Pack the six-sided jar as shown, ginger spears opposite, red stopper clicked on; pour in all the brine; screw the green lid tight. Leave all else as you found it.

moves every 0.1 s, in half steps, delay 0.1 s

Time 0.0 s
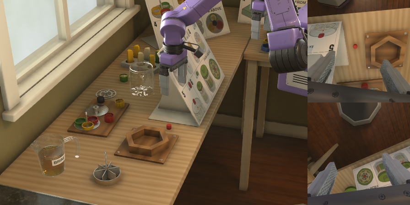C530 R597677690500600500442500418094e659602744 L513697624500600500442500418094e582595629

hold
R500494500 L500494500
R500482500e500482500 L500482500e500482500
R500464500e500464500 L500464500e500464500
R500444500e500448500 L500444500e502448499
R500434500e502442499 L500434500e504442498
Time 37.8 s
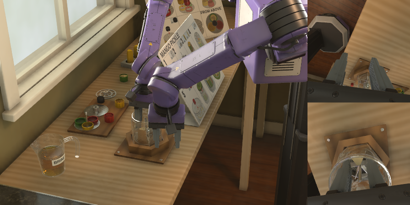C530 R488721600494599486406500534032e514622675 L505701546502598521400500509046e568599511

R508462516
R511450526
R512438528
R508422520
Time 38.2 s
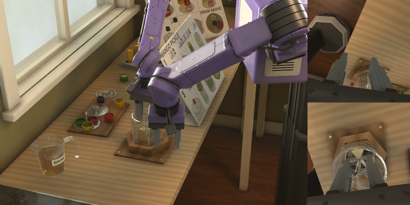C530 R489715603494599486406499534032e515616679 L505701546502598521400500509046e568599511

R496416522502504499515
R480422535502512499500
R461446563501528497500
R441474599501550497500e507472562
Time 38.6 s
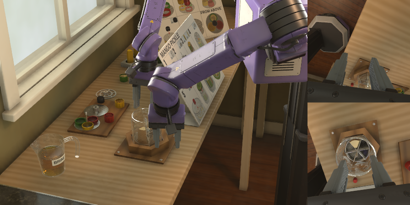C530 R487702608494599486408499539047e516609685 L505701546502598521400500509046e568599511

R426498631503576496500
R423512651503600496500
R431518662502618495500
R444518669502630495500
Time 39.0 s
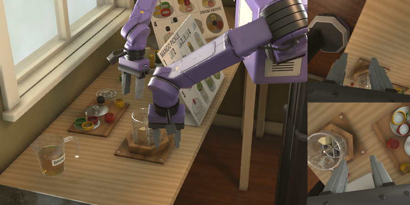C530 R476703630490599491436501577047e517606697 L505701546502598521400500509046e569599511

R460516674501632493500e521478575
R473514678501632493500
R485514679499630494500
R497514680498628496500
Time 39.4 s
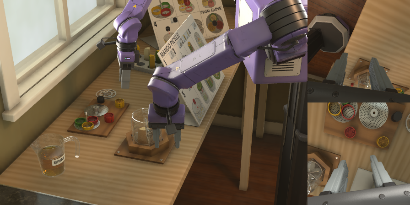C530 R470705657490600498502502600047e521602709 L505701546502598521400500509046e568599511

R501514680498626496500
R506514680498624496500e541488578
R505514678495626496500e541492574
R505512678495626496500
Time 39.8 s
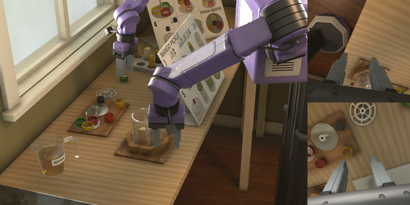C530 R470708685492600502565504576047e527600723 L505701546502598521400500509046e568599511

R505512678495628498500
R505512678495628498500
R507512679496628500500
R507512677496628500500
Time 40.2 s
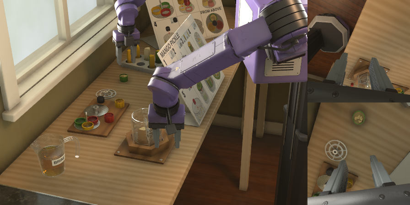C530 R470709713495600502599504516047e534602734 L505701546502598521400500509046e568599511

R507512677496622502500e535518550
R505512678496614502500e530522545
R504510676497596504500
R503510670499576503500
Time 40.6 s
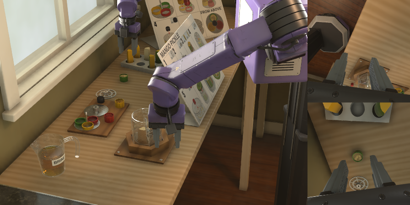C530 R471711740496600503589505454047e539605742 L505701546502598521400500509046e568599511

R505510653501552502500
R503508627501530502500
R502504591
R500500552
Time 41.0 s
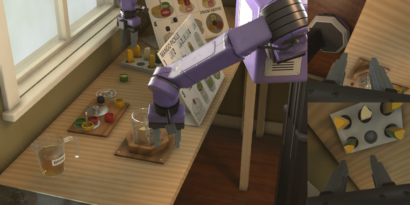C530 R471713762496600503575505435047e542611748 L505701547501598521400500509046e568599511

R500500522
hold
hold
hold
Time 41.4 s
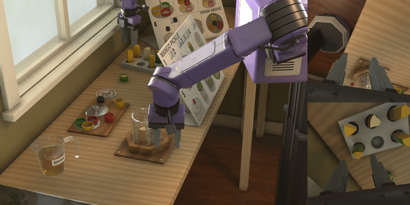C530 R471713765495600504575506434047e542612748 L505701546502598521400500509046e568599511

R497514499500506500500
R497530499500512500500
R497548499
R497556499
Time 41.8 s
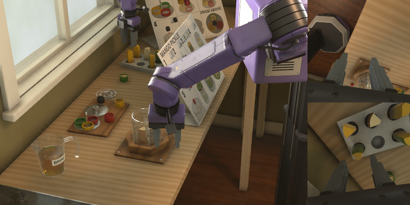C530 R471716765496600504572506431047e541614748 L505701546501598521400500509046e568599511

R497554499
R500544500
R502530499
hold
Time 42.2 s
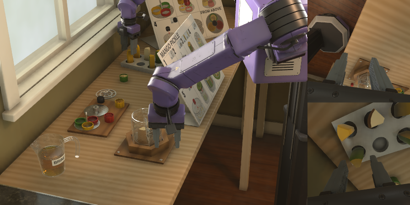C530 R471724765496600504572505431047e538618748 L505701546502598521400500509046e568599511

R500504500
hold
hold
R500500500500500500477
hold
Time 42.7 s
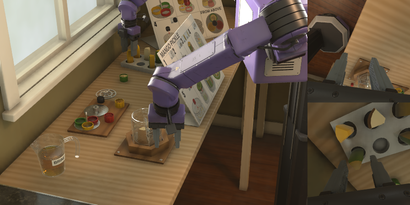C530 R471725765496600504572506431042e538619748 L505701546502598521400500509046e568599511

hold
hold
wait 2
R500476500
R501452493
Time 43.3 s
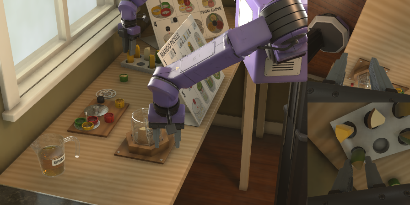C530 R471724765496600504572506431028e538618748 L505701546502598521400500509046e568599511

R501426472500496500500
R504414444501492497500e519432484
R506418402501484497500e512424471
R507428366503474496500
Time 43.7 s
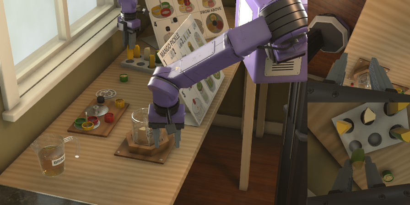C530 R471712758496600504574506433028e541609746 L505701547502598521400500509046e568599511

R508444342502464495500
R509454331502456495500
R509462326502450495500
R510464325504446495500
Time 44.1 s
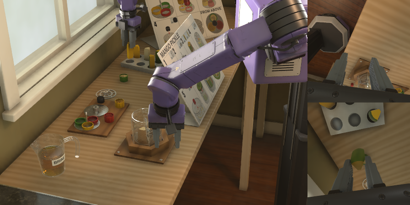C530 R472704733497600505587505450028e541599739 L505701546502598521400500509046e568599511

R510466324504444495500
R511468323504444495500e471462427
R510470324503444496500e468468422
R510470324503444496500
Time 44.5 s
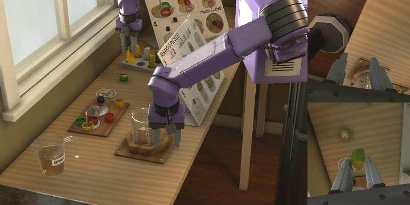C530 R474699706497600507598504478028e536593728 L505701546502598521400500509046e568599511

R510470324503446496500
R510468324504446498500
R510468324504446498500
R510468324505446497500
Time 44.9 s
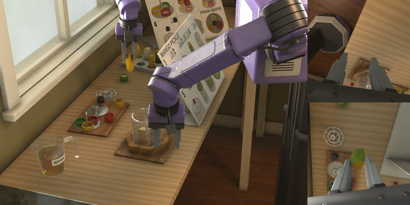C530 R475694678496600508600503508028e532590714 L505701546502598521400500509046e568599511

R511470323505446497500
R514474324504444500500e476502393
R518478323504444500500e481506390
R523480323503444501500e486510390
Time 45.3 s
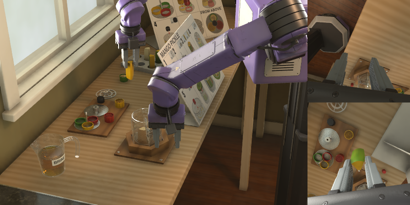C530 R477689651494599511593501537028e528590698 L505701546502598521400500509046e568599511

R528482325503450501500e490516390
R534484327503456501500e496520389
R539492333503466501500e500528387
R542504343501476502500e504534390
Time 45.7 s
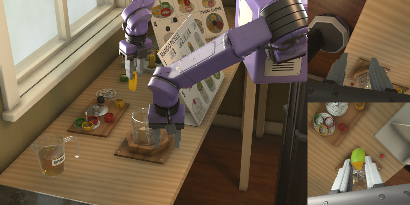C530 R482687624492599511581500559028e527592680 L505701546502598521400500509046e568599511

R536532378500486500500e500542410
R525560417e486554439
R512588458e471566470
R503606485e458578493
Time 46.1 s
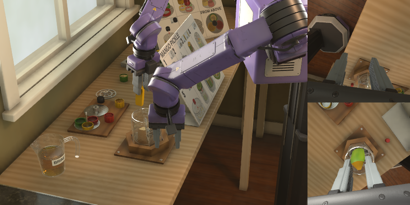C530 R487694607491599511577500564028e525600668 L505701546501598521400499509046e568599511

R499616498498500501500e460580496
R498614501e464582496
R498600501e472574499
R500582500e478564500
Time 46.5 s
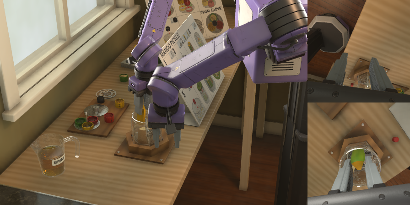C530 R487712607491599511577500564028e519613667 L505701546502598521400500509046e568599511

R499564503e482554505
R499550503e485546506
R499532503e489534506
hold
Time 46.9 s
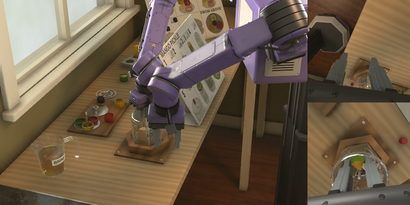C530 R487721607491599511576500564028e517621667 L505701546502598521400500509046e568599511

R500506500
hold
hold
hold
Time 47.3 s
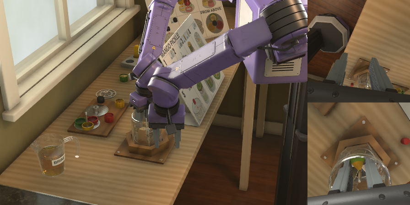C530 R487721607491599511577500564028e517622668 L505701546502598521400500509046e568599511

R500500500500500500510
R500498500500500500504
hold
hold
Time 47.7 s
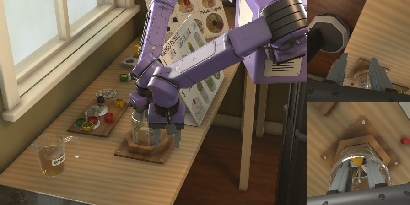C530 R487721607491599511577500564032e517622668 L505701546502598521400500509046e568599511

R502492499
R505480497
R511464490
R519454481
